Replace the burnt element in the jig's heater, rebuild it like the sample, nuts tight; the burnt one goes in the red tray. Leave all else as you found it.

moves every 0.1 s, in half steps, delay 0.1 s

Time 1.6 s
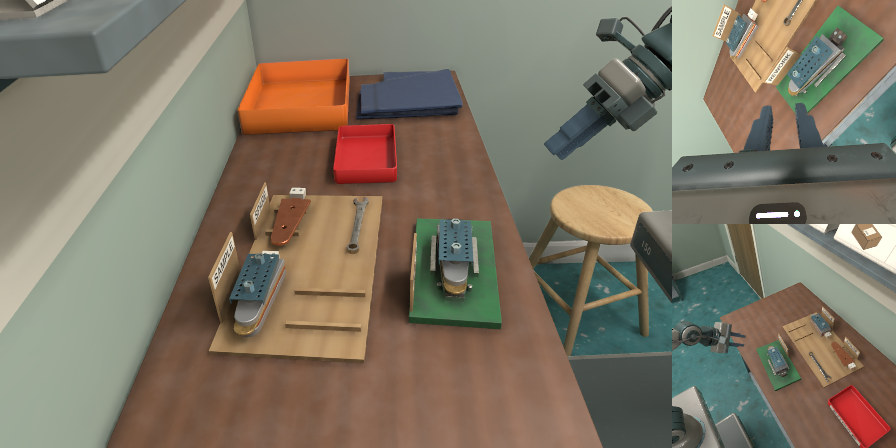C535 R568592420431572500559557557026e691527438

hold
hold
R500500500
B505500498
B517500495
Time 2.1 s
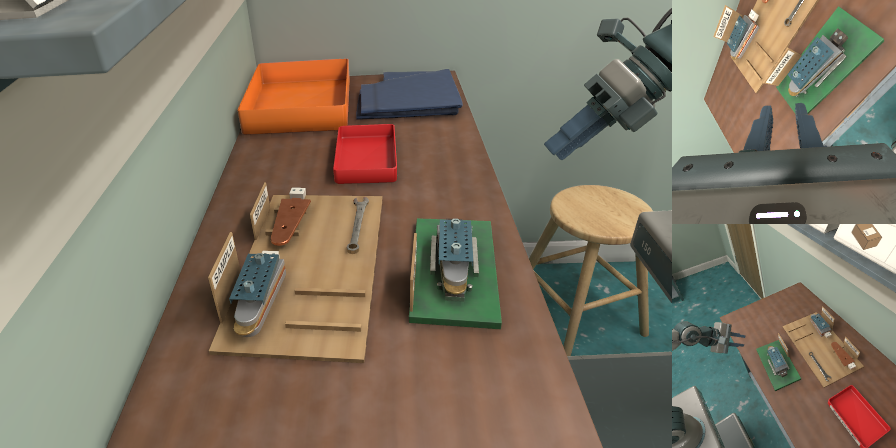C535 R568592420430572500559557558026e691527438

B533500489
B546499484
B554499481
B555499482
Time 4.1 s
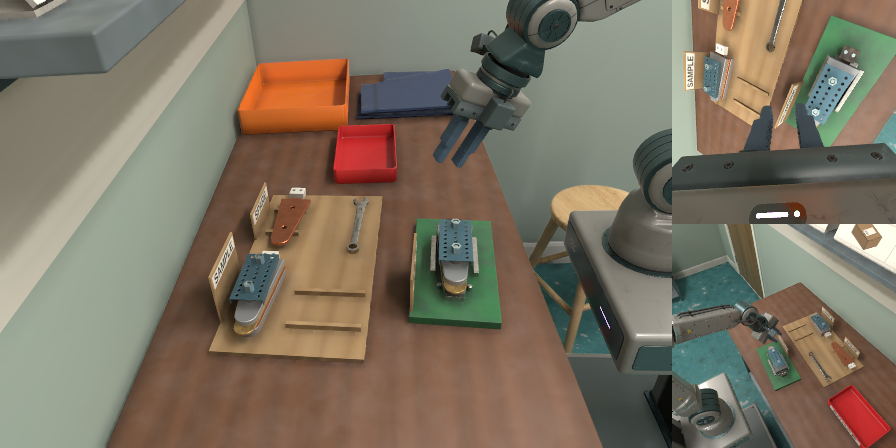C535 R535602434463593503591535521026e638523442

R517544512486540449500
R513534509491532460500
R510522507497524473500
R506510504500512485500
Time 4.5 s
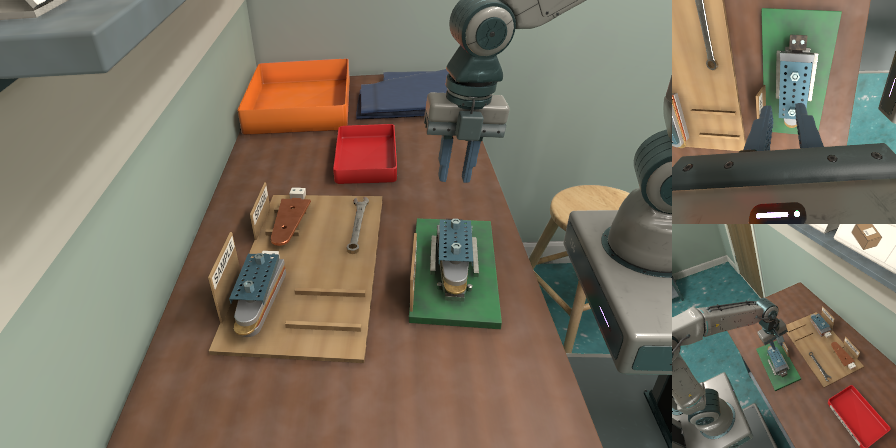C535 R537610436493600500600507495026e624523445

hold
hold
hold
R504532509500534500500
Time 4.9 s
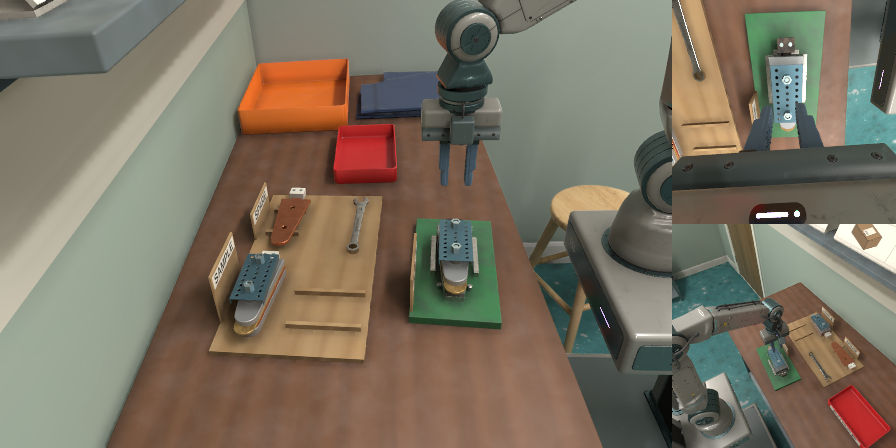C535 R538611436500600500599500490026e620524447

R510562517500566500500
R509576520498578501500
R506570513498572501500
R502544505500546500500
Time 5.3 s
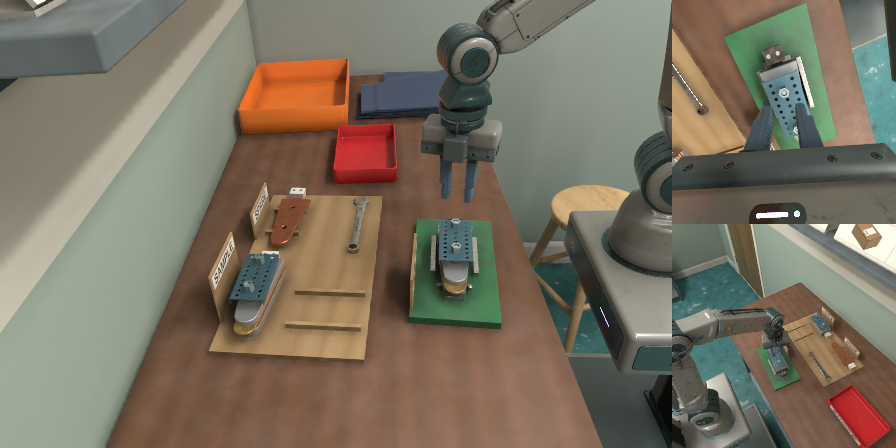C535 R540622439500600500588500453026e618524448

R501516502
hold
hold
R501514497500496500500
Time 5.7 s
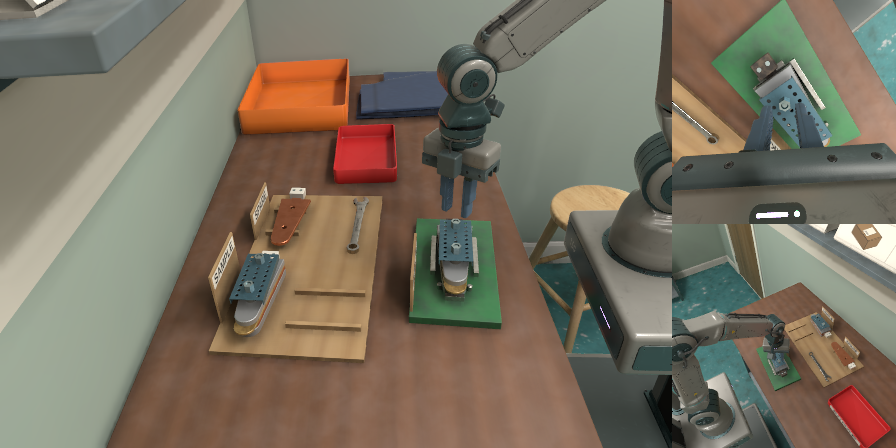C535 R540627439500600500577500436026e615524448

R501528497500492500500
R499534498500492500500
R500530500
R502518499
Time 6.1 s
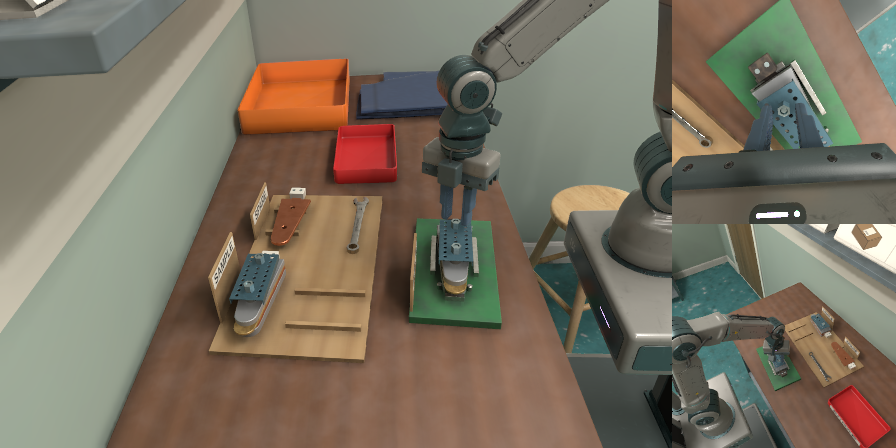C535 R540632439500600500580500440026e612525449

R500508500
hold
R500500500500498500500
R500500500500498500482
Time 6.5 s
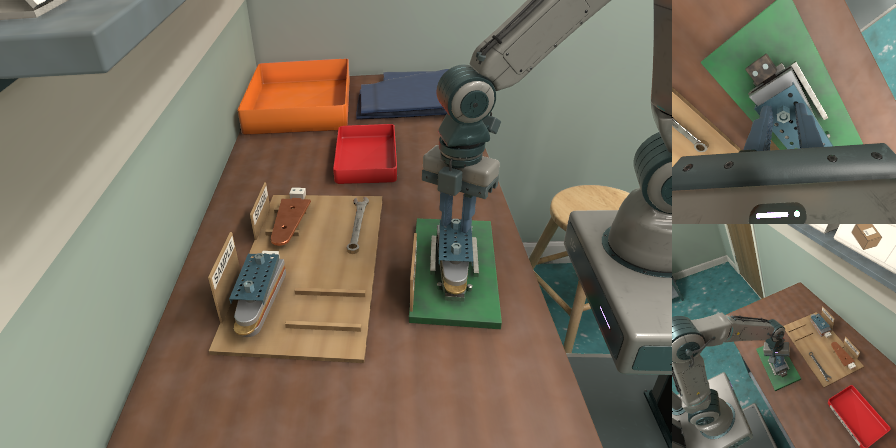C535 R540635439500600500580500440026e611525449

hold
hold
hold
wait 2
R500500500500454500500
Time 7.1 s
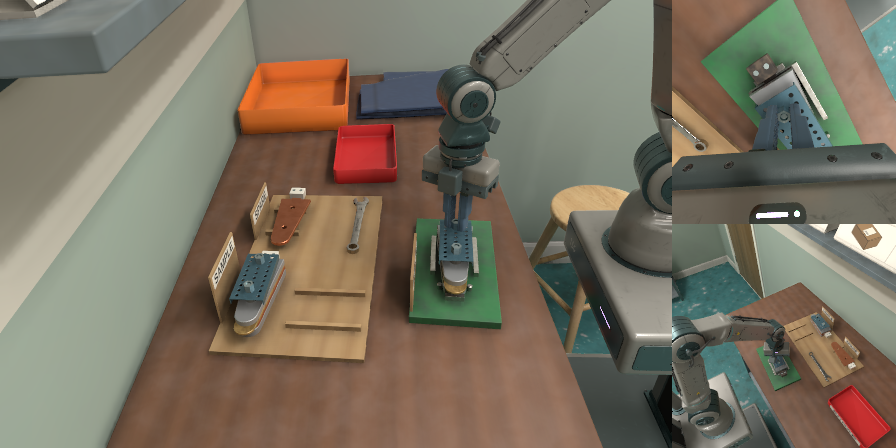C535 R540635439500600500580500441013e611525449

R500500500500408500500
R500500500500388500500
R500500500501386502500
R500500500501386502500
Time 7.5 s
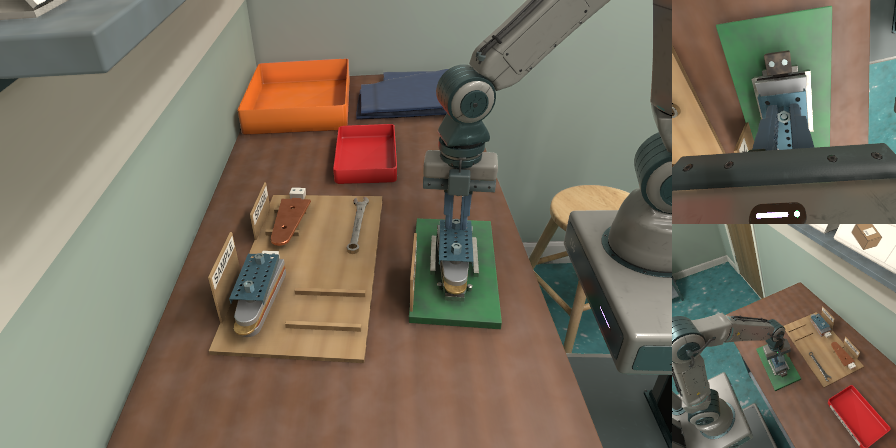C535 R540635439500600500599500490013e611525450

R500500500500386500500
R500500500500386500500
R500500500500386500500
R500500500500386500500
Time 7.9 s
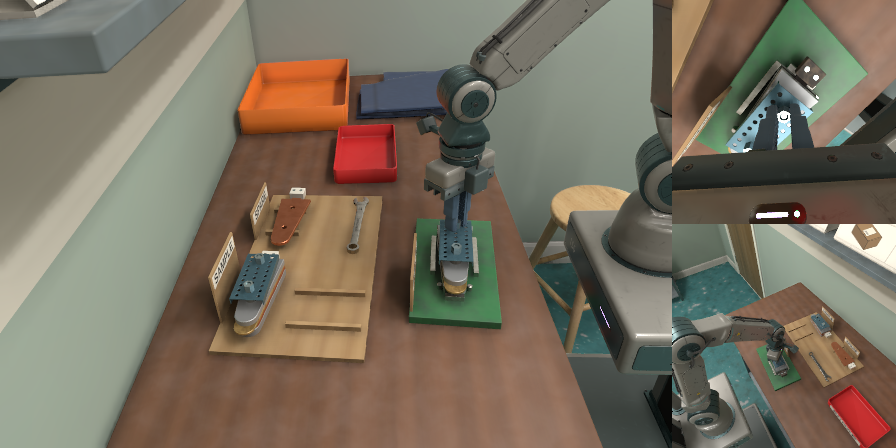C535 R540635439500600500574500567013e611525450

R500500500500386500500
R500500500501388502500
R500500500501386502500
R501500502502386499500
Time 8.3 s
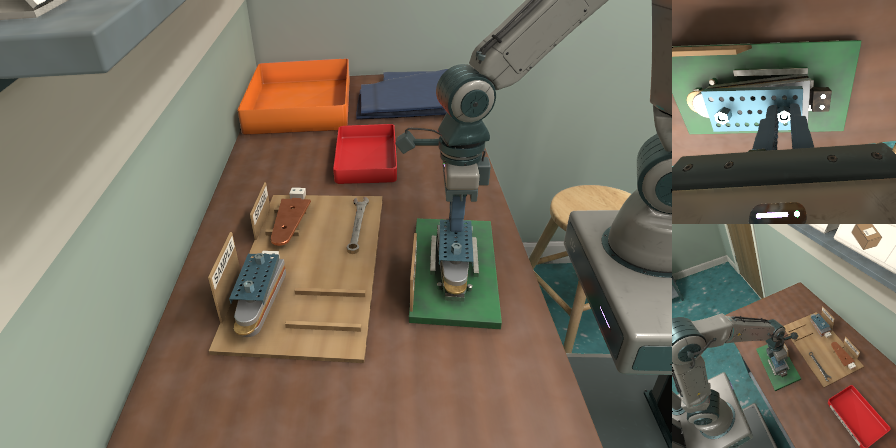C535 R540635439500600500500500600013e611525451

R501500502502386499500
R501500502501388502500
R501500502501390502500e500500511
R500500500501388502500
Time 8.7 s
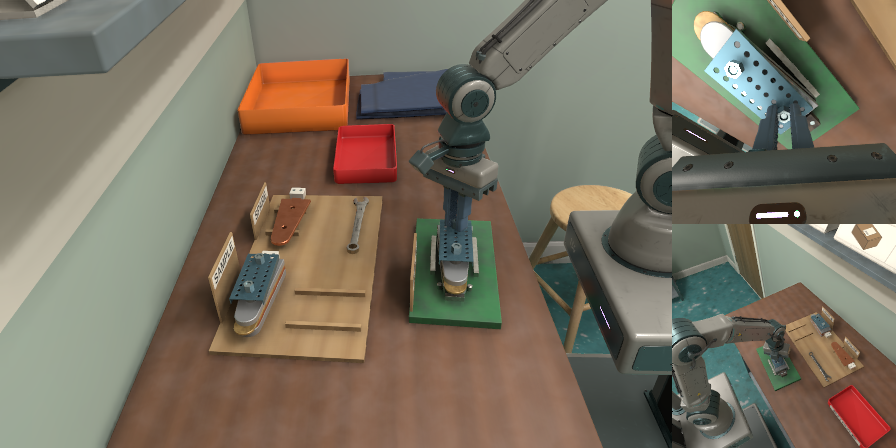C535 R540635439500600500426500567013e611525452

R500500500502388499500
R500498500503386501500
R500498500501386502500
R500498500500386500500
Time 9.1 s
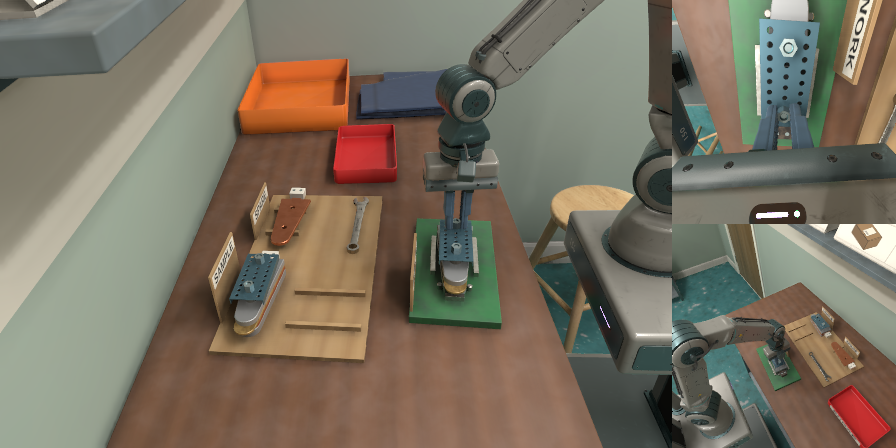C535 R540634439500600500400500491013e611525454

R500498500500386500500
R500498500501386502500
R500498500501394502500
R500498500500434500500
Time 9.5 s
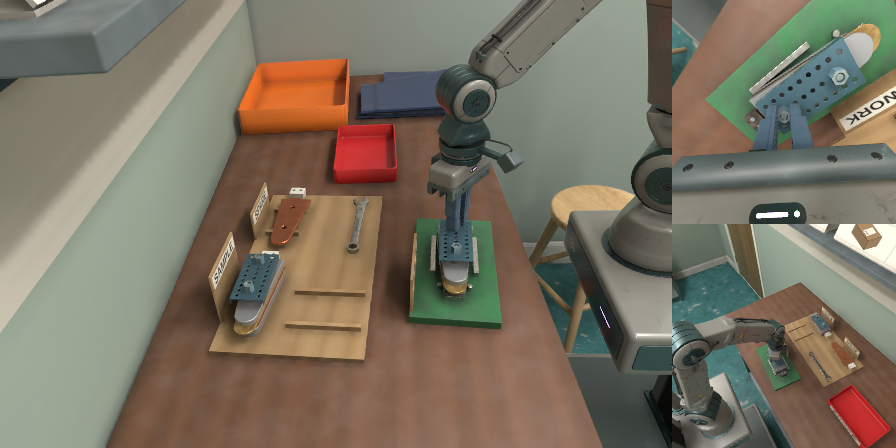C535 R540634439500600500448500414013e610525455

R500500500500476500500
hold
hold
R500500500500500500510
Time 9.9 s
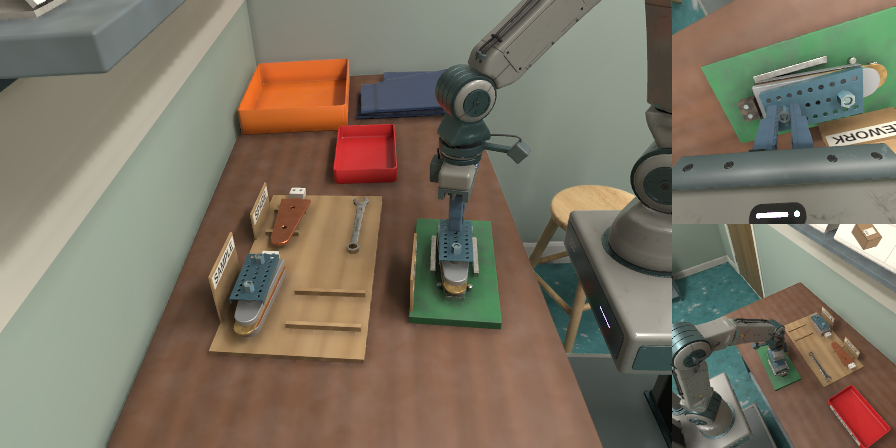C535 R540634439501600500466500406013e610526456

R500500500501500502508
hold
hold
R500500500500526500500
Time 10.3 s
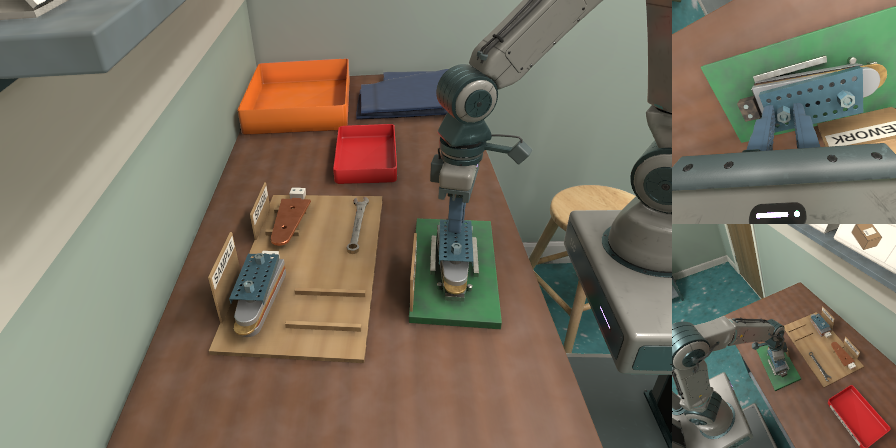C535 R540634439500600500466500406021e610525456

R501500502497570499500
R500498500497600499500
R500500500500612500500
R500500500500614500500
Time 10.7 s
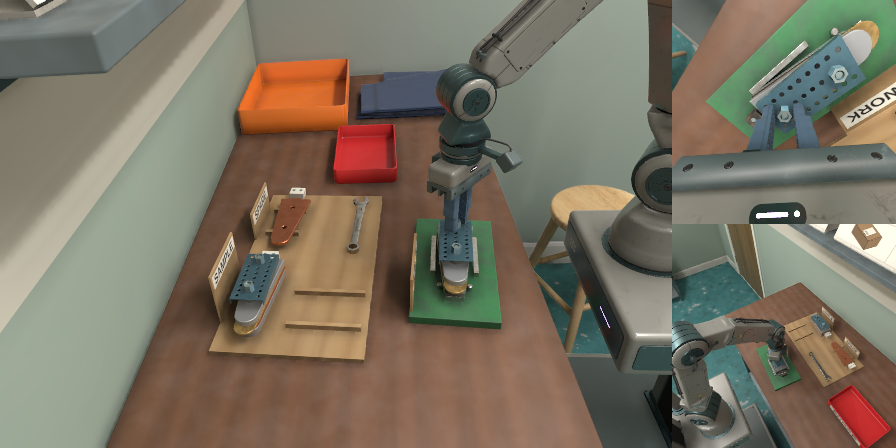C535 R540634439500600500423500436021e611525455

R500500500500614500500
R500500500499614498500
R500500500499614498500
R500500500500612500500
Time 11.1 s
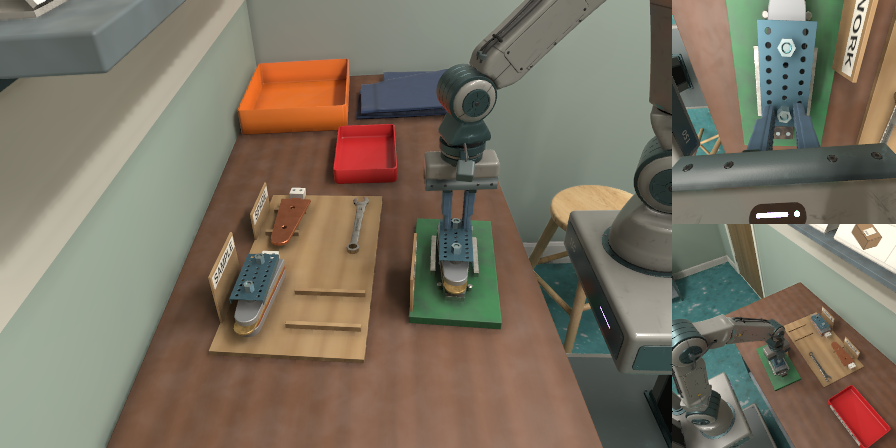C535 R540634439500600500401500515021e611525453

R500500500500612500500
R500500500500614500500
R500500500500614500500
R500500500500614500500
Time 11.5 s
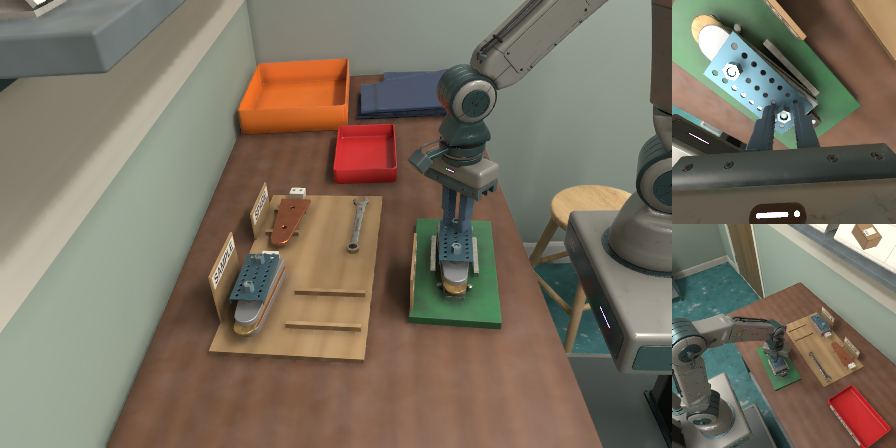C535 R540634439500600500445500583021e611525451

R500500500498614501500
R500500500498614501500
R500500500499614498500
R501500502499614498500
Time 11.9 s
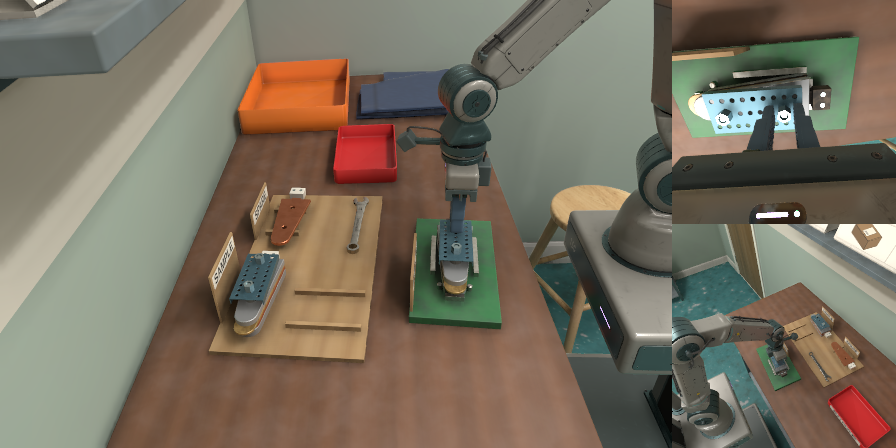C535 R540634439499600500525500597021e611525450

R501500502500612500500
R502498499500612500500
R500500500498614501500
R498500501498614501500
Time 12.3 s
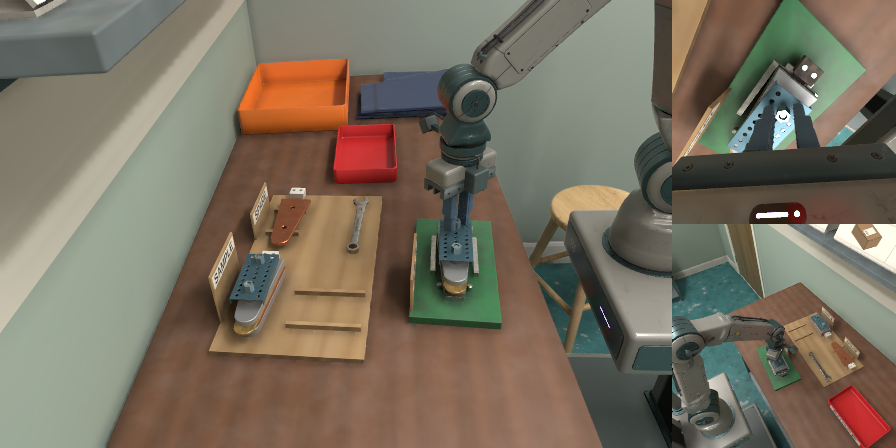C535 R540634439500600500588500547021e611525449

R500500500500614500500
R500500500500614500500e500500504
R500500500500614500500
R501500502500602500500
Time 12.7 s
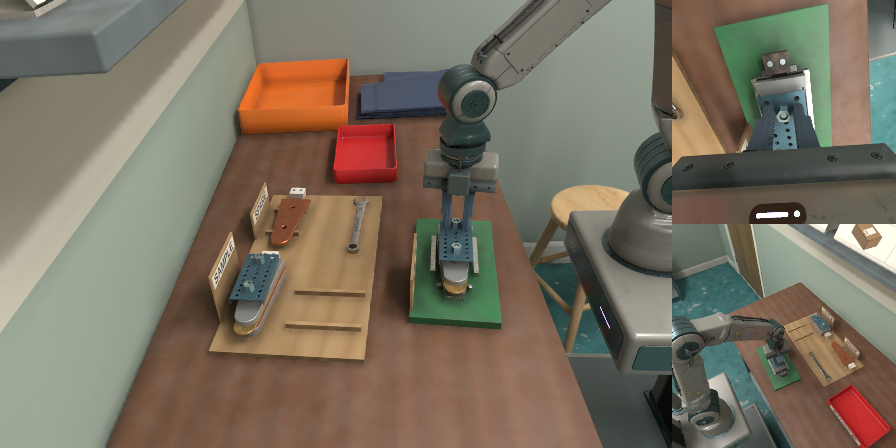C535 R540634439500600500594500465021e611525449

R499500498500580500500
R500500500498550501500
R500500500498522501500
R500500500500506500500
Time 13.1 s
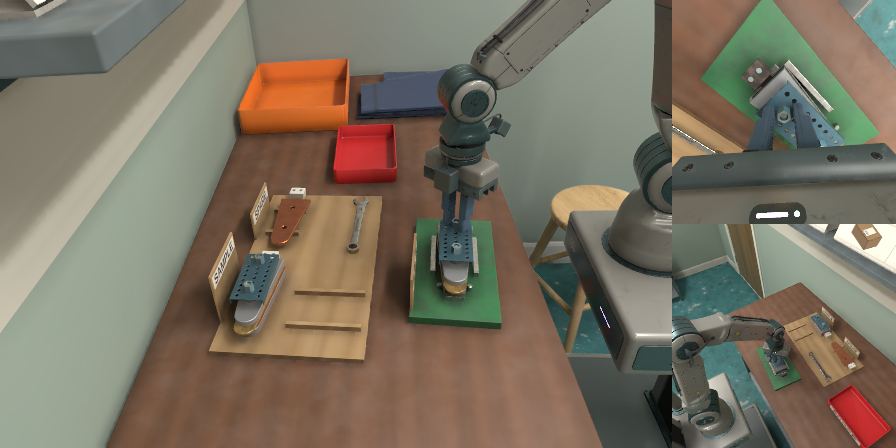C535 R540634439500600500565500424021e611525449

hold
R500500500500500500486
hold
hold
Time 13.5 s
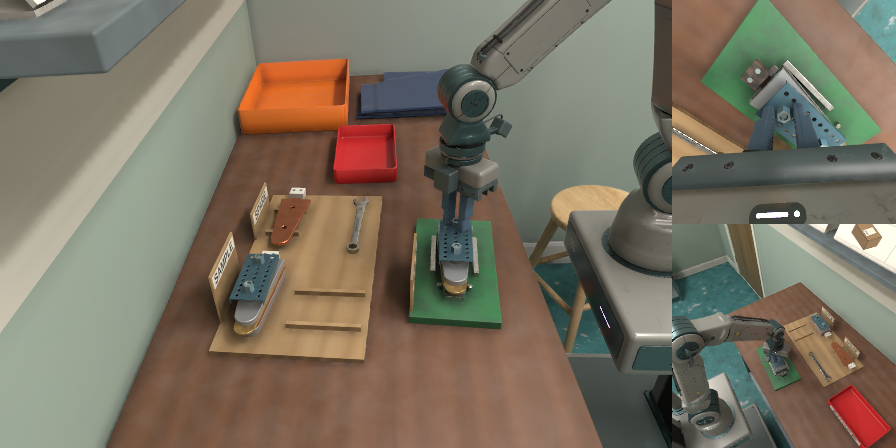C535 R540634439500600500564500423013e611525449

hold
R500500500500474500500
R500498500500430500500
R500498500500398500500
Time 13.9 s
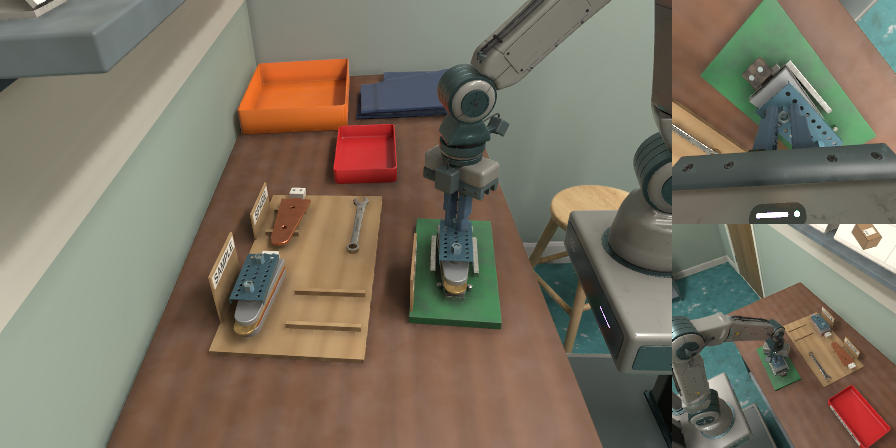C535 R540634439500600500574500433013e611525449

R500498500502388499500
R500498500502386499500
R500498500501386502500
R500498500501386502500
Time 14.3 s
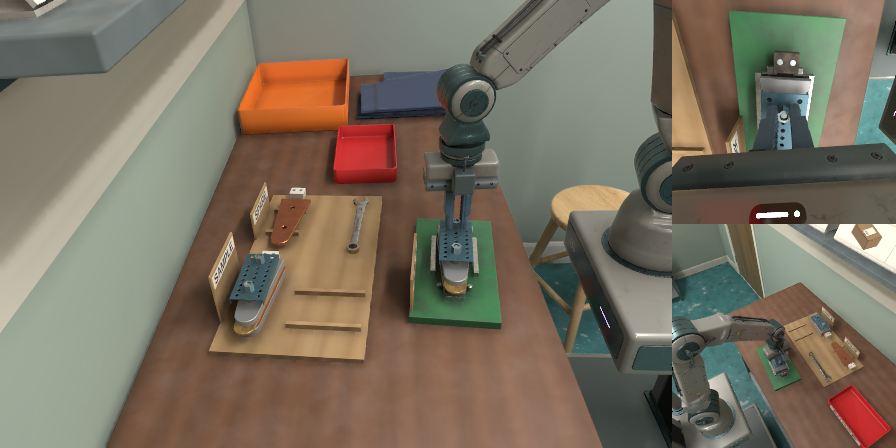C535 R540634439500600500600500509013e611525450

R500498500500386500500
R500500500500386500500
R500498500501386502500
R500498500501388502500
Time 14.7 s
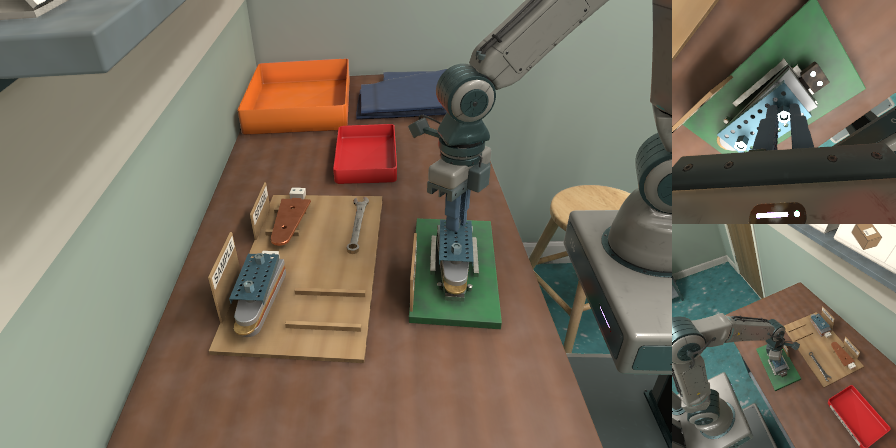C535 R540634439500600500560500580013e611525450

R500498500501388502500
R500498500500386500500
R500498500500386500500
R500498500501386502500
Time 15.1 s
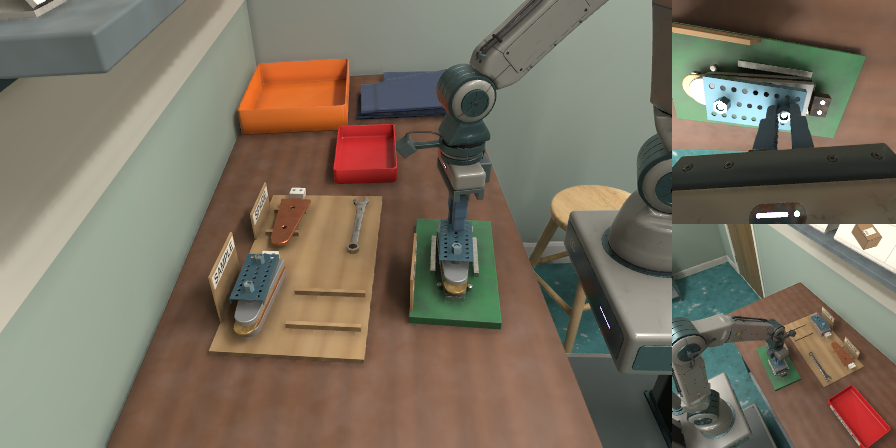C535 R540634439501600500471500596013e611525451

R500498500501386502500
R500498500500392500500e500500511
R500498500500402500500
R500498500498404501500
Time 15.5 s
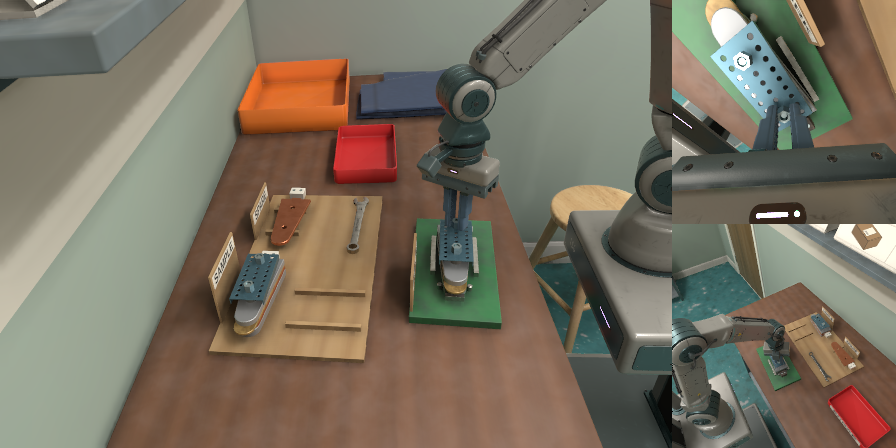C535 R540634439501600500416500555013e611525452

R500498500499396503500
R500498500498388501500
R500498500500386500500
R500498500500386500500
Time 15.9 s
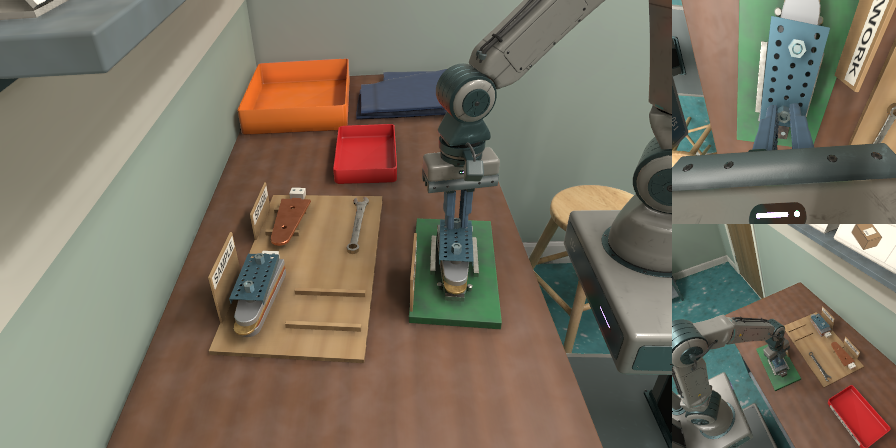C535 R540634439501600500405501470013e611525454

R500498500501388502500
R500498500500388500500
R500498500500386500500
R500498500500410500500
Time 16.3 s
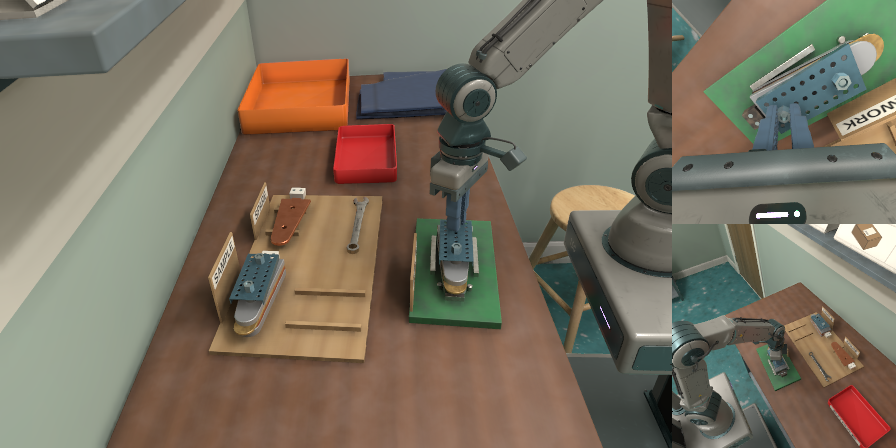C535 R540634439501600500449501414013e610525455

R500498500498456501500
hold
hold
R500498500500500500500
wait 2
R500498500500500500510
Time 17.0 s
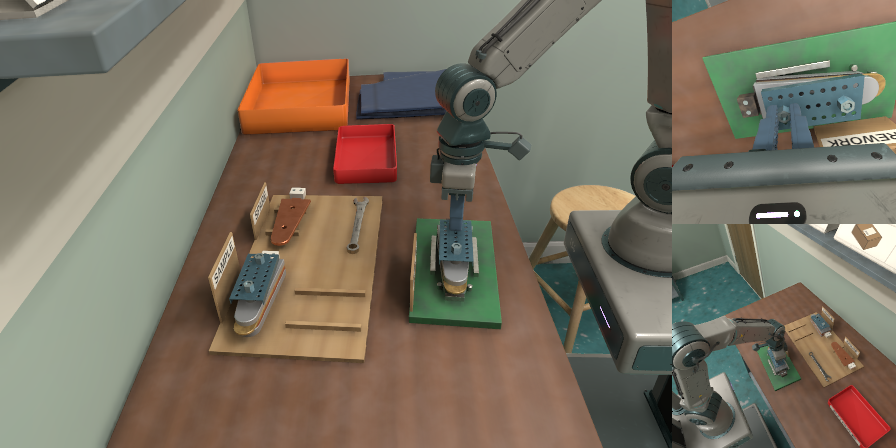C535 R540634439500600500477500403013e610525455

R500498500500500500508
hold
hold
R500500500500526500500
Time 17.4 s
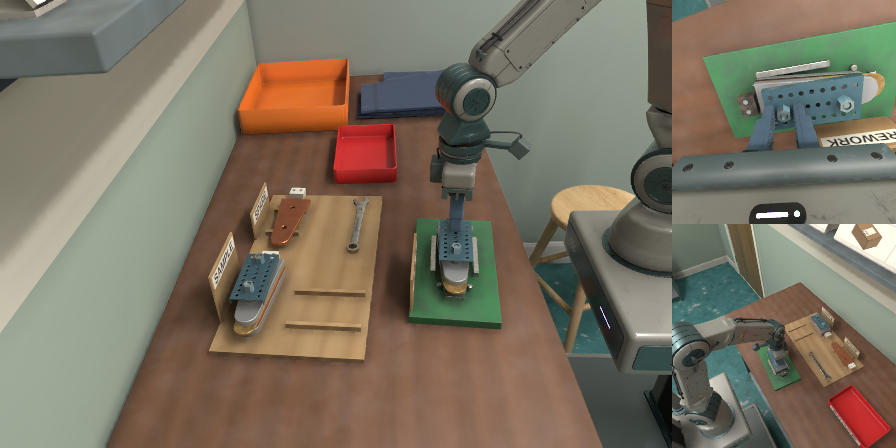C535 R540634439500600500477500403021e610525455

R500500500500570500500
R500500500500600500500
R501500502500612500500
R501500502500614500500
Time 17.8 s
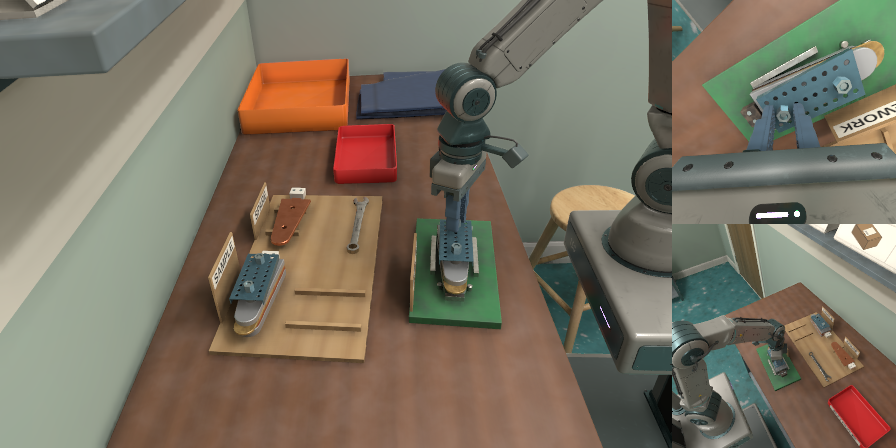C535 R540634439500600500438500421021e611525454

R500500500500614500500
R500500500500614500500
R500500500500614500500
R500500500500612500500
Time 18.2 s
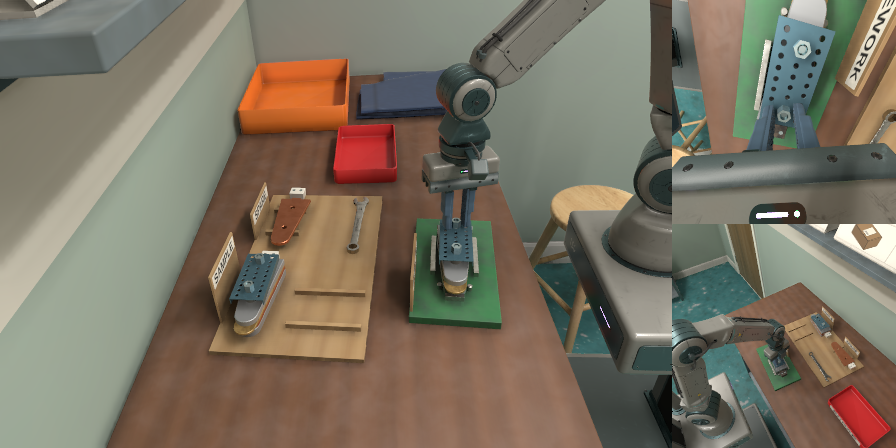C535 R540634439500600500400500504021e611525452

R500500500498612501500
R500500500498614501500
R502500499500614500500
R500500500499614498500
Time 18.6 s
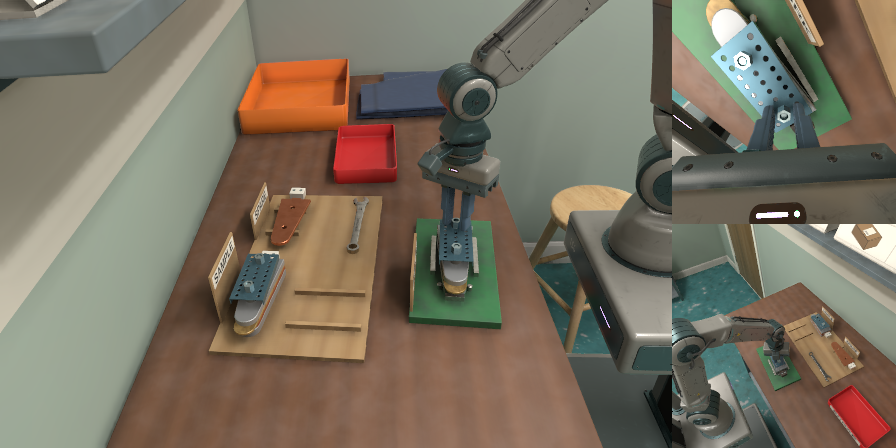C535 R540634439500600500428500570021e611525451

R500500500499614498500
R500500500500614500500
R500500500500614500500
R500500500498614501500
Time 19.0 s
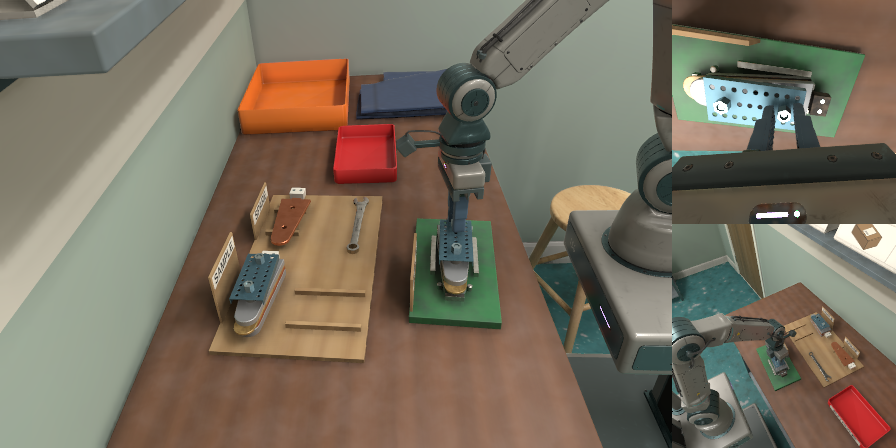C535 R540634439500600500504500600021e611525450

R500500500498614501500
R500500500500612500500
R500500500499612498500e498500505
R500500500499614498500
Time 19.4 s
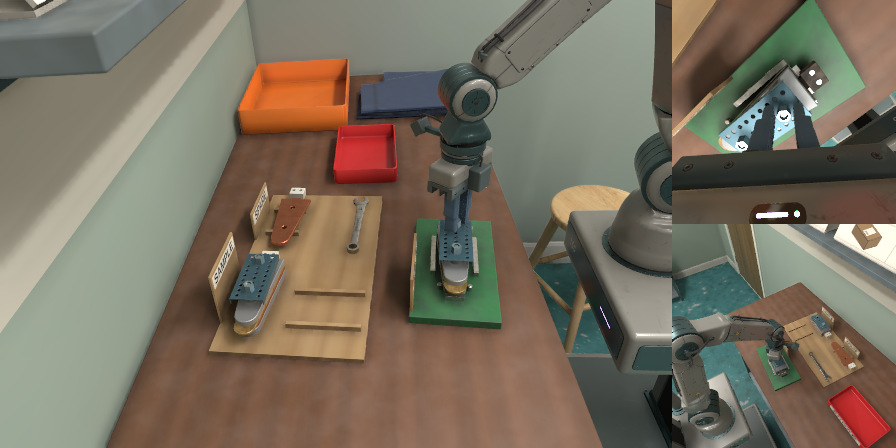C535 R540634439500600500577500564021e612525449

R501500502500614500500
R500500500500614500500
R500500500498614501500
R500500500500602500500
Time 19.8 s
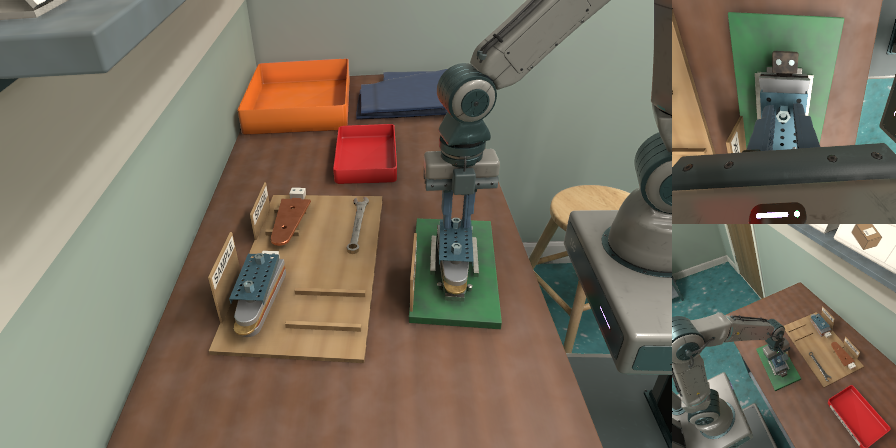C535 R540634439500600500599500486021e611525449

R500500500500580500500
R500500500500550500500
R500500500500522500500
hold
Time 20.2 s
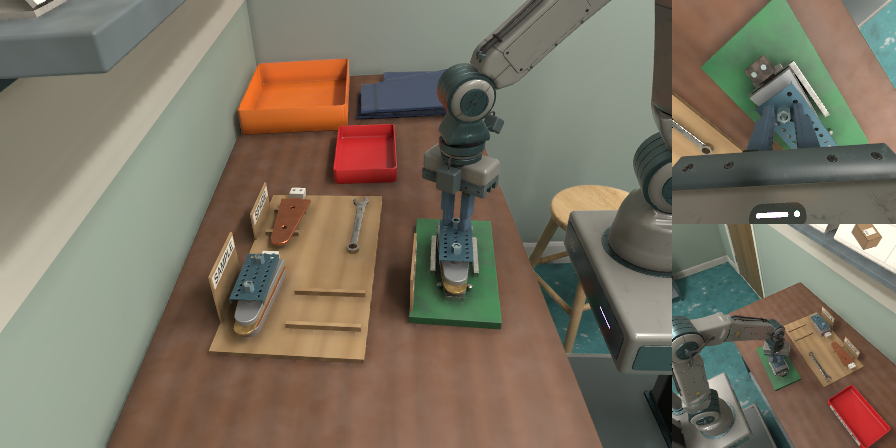C535 R540634439500600500574500433021e611525449

hold
R501500502500500500486
hold
R500498500
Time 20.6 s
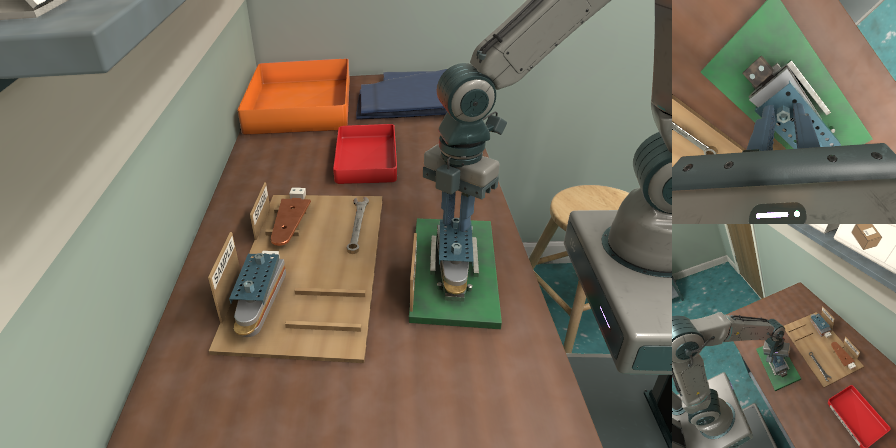C535 R540634439500600500572500431013e611525449

hold
R500498500501474502500
R500498500501430502500
R500498500500398500500
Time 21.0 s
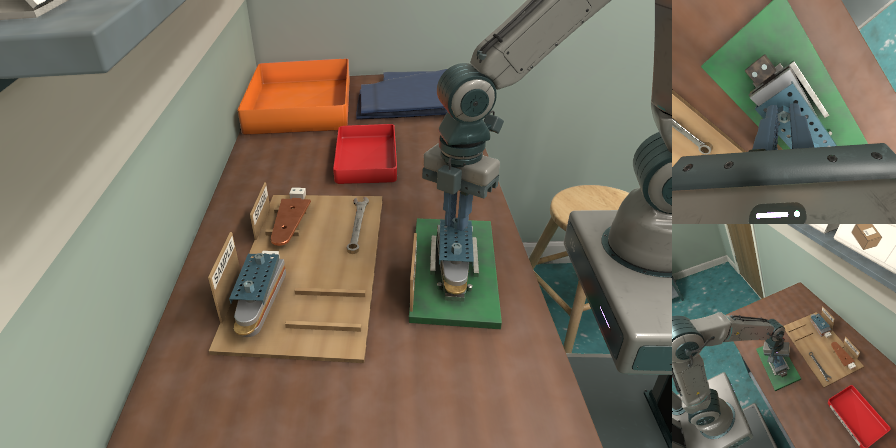C535 R540634439500600500581500442013e611525449

R500498500500388500500
R500498500500388500500
R500498500501386502500
R500498500500386500500
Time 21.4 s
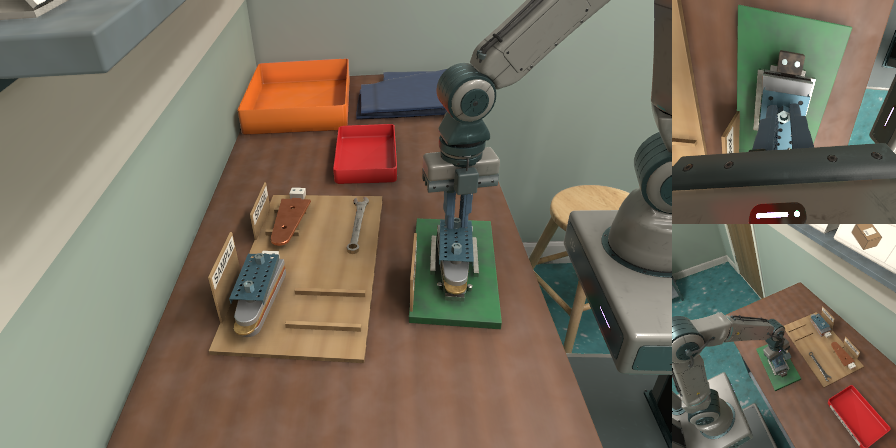C535 R540634439500600500598500519013e611525449

R500498500500386500500
R500498500500386500500
R500498500501388502500
R500498500501388502500
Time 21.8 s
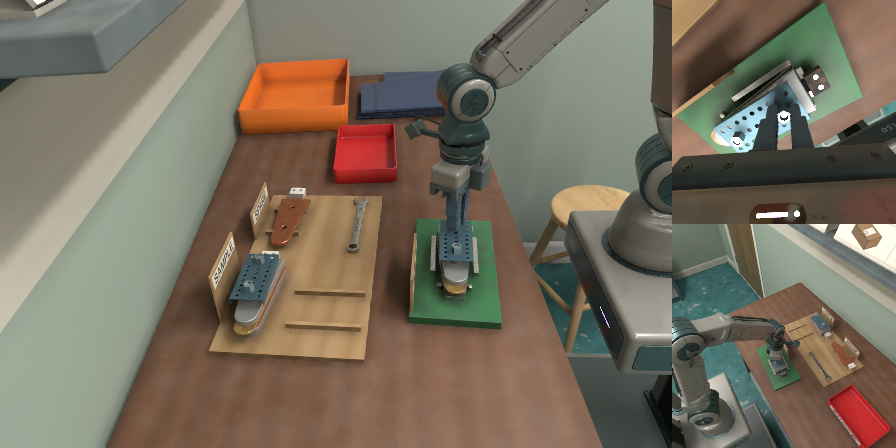C535 R540634439500600500551500586013e611525450

R500498500500386500500
R500498500500386500500
R500498500500386500500e502500510
R500498500501386502500
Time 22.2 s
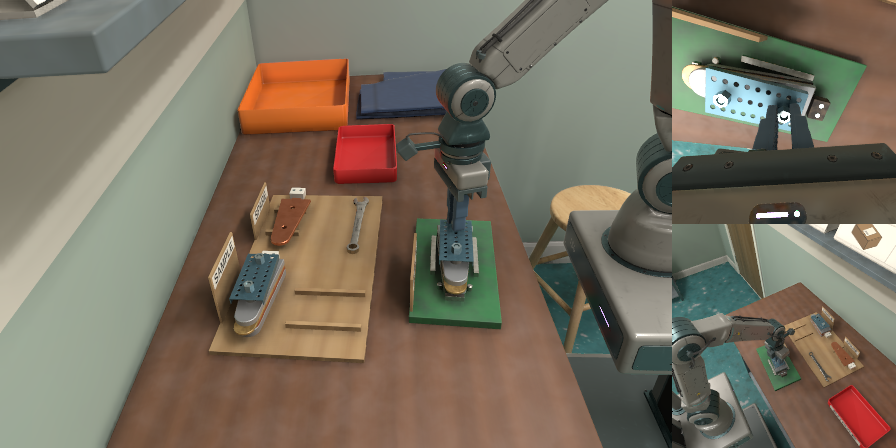C535 R540634439500600500471500596013e611525450

R501498502500386500500
R500498500500398500500
R500498500500422500500
R500498500500426500500
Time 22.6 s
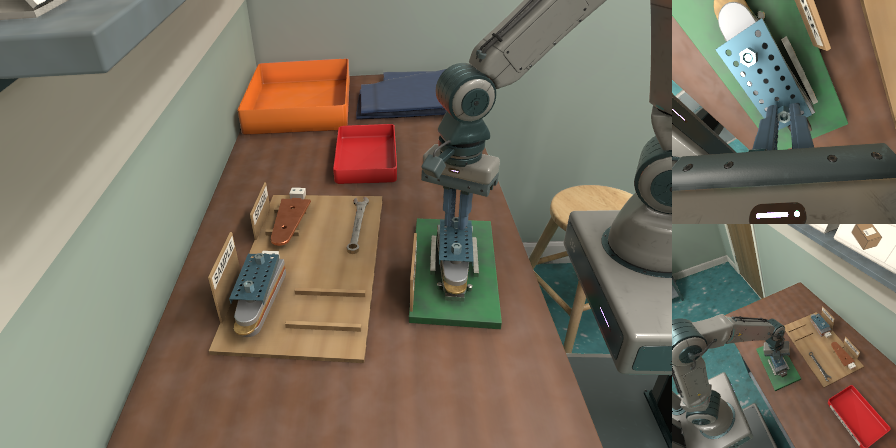C535 R540634439501600500412500548013e611525452

R500498500500408500500
R500498500498392501500
R500498500500388500500
R500498500501386502500
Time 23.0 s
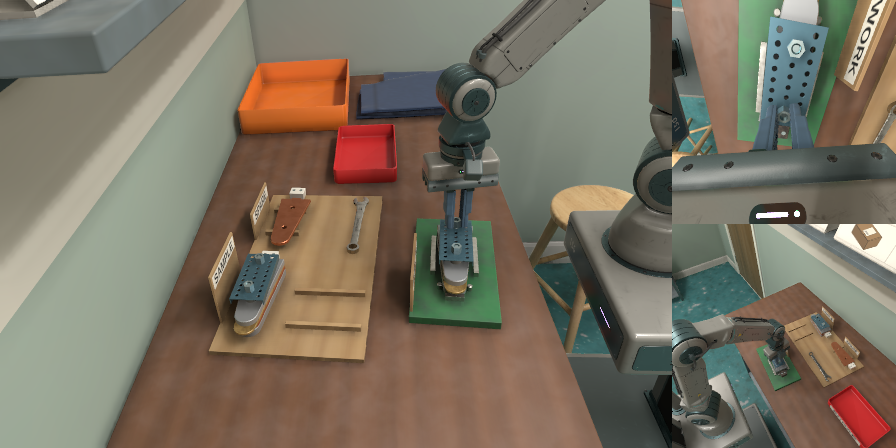C535 R540634439500600500402501481013e611525453

R500498500500386500500
R500498500500386500500
R500498500500386500500e501500513
R500498500501412502500
